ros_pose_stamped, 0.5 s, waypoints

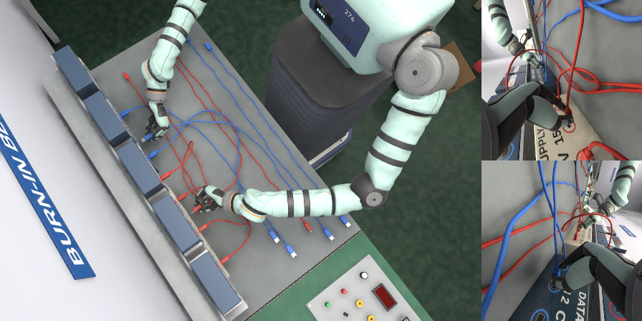R 618 -134 47, 77 5 -63, -5 100 2, 4, tips 13 28 104, 13 51 105, 6 38 53. L 617 134 47, 76 -4 -65, 5 100 0, 2, tips 13 -28 104, 13 -48 106, 6 -38 53. Base. Camera 607 311 1094, -16 -20 -97, -81 58 1
right_pose: {position: {x: 0.6176, y: -0.1342, z: 0.0466}, orientation: {x: -0.017, y: 0.904, z: 0.017, w: 0.427}}
right_gripper: {position: 0.0042}
right_thumb: {thumb_x: 0.0132, thumb_y: 0.0277, thumb_z: 0.1039}
right_index: {index_x: 0.0131, index_y: 0.0509, index_z: 0.1050}
right_middle: {middle_x: 0.0055, middle_y: 0.0381, middle_z: 0.0527}
left_pose: {position: {x: 0.6169, y: 0.1343, z: 0.0474}, orientation: {x: 0.022, y: 0.907, z: -0.010, w: 0.421}}
left_gripper: {position: 0.0023}
left_thumb: {thumb_x: 0.0134, thumb_y: -0.0283, thumb_z: 0.1043}
left_index: {index_x: 0.0134, index_y: -0.0481, index_z: 0.1056}
left_middle: {middle_x: 0.0057, middle_y: -0.0383, middle_z: 0.0526}
base: {forward: 0.0000, left: 0.0000, turn_left: 0.000}

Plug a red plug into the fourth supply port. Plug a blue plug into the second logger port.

right_pose: {position: {x: 0.6246, y: -0.1346, z: 0.0460}, orientation: {x: -0.036, y: 0.903, z: 0.018, w: 0.428}}
right_gripper: {position: 0.0000}
right_thumb: {thumb_x: 0.0139, thumb_y: 0.0355, thumb_z: 0.1016}
right_index: {index_x: 0.0143, index_y: 0.0433, index_z: 0.1027}
right_middle: {middle_x: 0.0055, middle_y: 0.0381, middle_z: 0.0526}
left_pose: {position: {x: 0.6248, y: 0.1357, z: 0.0477}, orientation: {x: 0.038, y: 0.900, z: -0.017, w: 0.434}}
left_gripper: {position: 0.0003}
left_thumb: {thumb_x: 0.0141, thumb_y: -0.0382, thumb_z: 0.1013}
left_index: {index_x: 0.0153, index_y: -0.0379, index_z: 0.1018}
left_middle: {middle_x: 0.0057, middle_y: -0.0383, middle_z: 0.0525}
base: {forward: -0.0003, left: 0.0000, turn_left: 0.000}
